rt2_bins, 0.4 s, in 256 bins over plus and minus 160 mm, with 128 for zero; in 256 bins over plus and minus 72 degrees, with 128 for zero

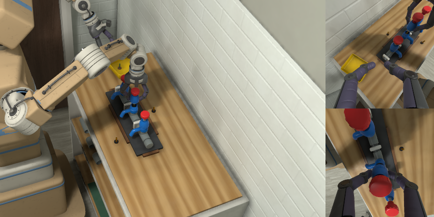R 496 -138 157, 0 0 -100, 94 -33 0, 31, tips 0 -24 145, 0 24 146. L 476 97 226, 40 -41 -82, -71 -71 1, 19, tips 0 18 146, 0 -18 146. Base. Camera -37 -1295 1512, 34 58 -74, 91 -41 10

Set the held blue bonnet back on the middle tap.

0 128 129 120 128 128 128 222 128 128 128 128 128 128 128 128 128 128 128 128 216 128 128 128 128 128 128 128 128 128
